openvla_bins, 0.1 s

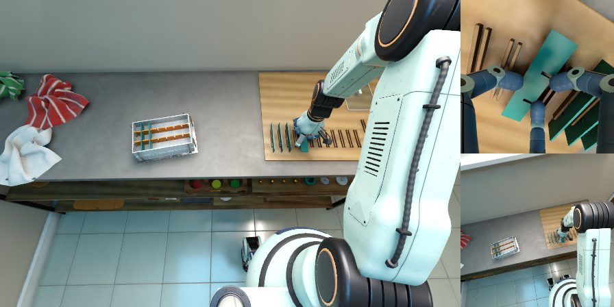R 283 -61 827, 0 44 90, -100 -7 3, 33, tips 0 -26 133, 20 12 132, -21 12 133. Base. Camera 739, 0 -43 -90

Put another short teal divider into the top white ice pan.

128 127 126 128 128 128 33 128 128 128 128 128 128 128 128 128 128 128 128
